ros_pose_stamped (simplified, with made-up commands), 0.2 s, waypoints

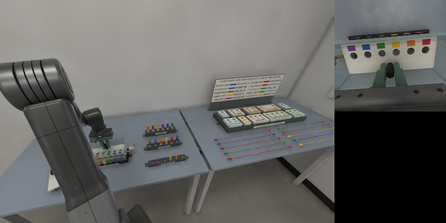R 518 -129 95, 0 0 -100, 50 87 0, 16. Base. Camera -102 -60 691, 62 -55 -56, -67 -74 0
pose: {position: {x: 0.5177, y: -0.1288, z: 0.0949}, orientation: {x: -0.256, y: -0.967, z: 0.000, w: 0.000}}
gripper: {position: 0.0160}
base: {forward: 0.0000, left: 0.0000, turn_left: 0.000}

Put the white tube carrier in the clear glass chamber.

pose: {position: {x: 0.5176, y: -0.1296, z: 0.0950}, orientation: {x: -0.260, y: -0.965, z: -0.001, w: -0.001}}
gripper: {position: 0.0264}
